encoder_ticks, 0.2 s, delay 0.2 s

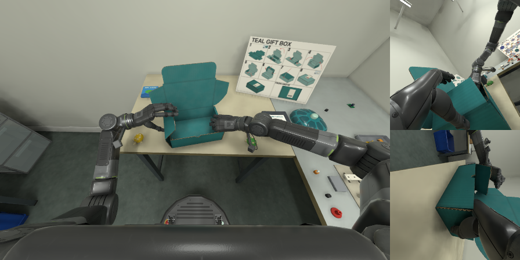R joints 60 53 -83 107 71 -20 -62, 493 -114 26, 68 14 -71, -15 99 6, 4, tips 10 38 125, 21 56 123, 5 58 123, -13 58 122, -28 60 109. L joints 17 16 4 96 105 -80 -69, 436 112 122, 17 -81 -56, -11 55 -83, 96, tips 15 16 121, 21 -106 124, 4 -106 125, -12 -107 122, -28 -105 102. Torso joints 278. Base. Head 0 52. Camera 89 0 557, 57 0 -82, 0 -100 0
2730,2655,1109,3263,2860,1820,1338,4,10,38,125,21,56,123,5,58,123,-13,58,122,-28,60,109,2237,2229,2092,3143,3242,1138,1259,96,15,16,121,21,-106,124,4,-106,125,-12,-107,122,-28,-105,102,278,0,0,2048,2049,2640

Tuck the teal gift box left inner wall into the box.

2708,2653,1106,3253,2834,1851,1332,0,19,77,106,20,45,119,4,54,122,-12,53,120,-27,57,109,2240,2224,2087,3142,3237,1142,1258,96,15,10,124,21,-105,124,4,-106,125,-12,-106,122,-28,-105,102,277,0,0,2048,2049,2640
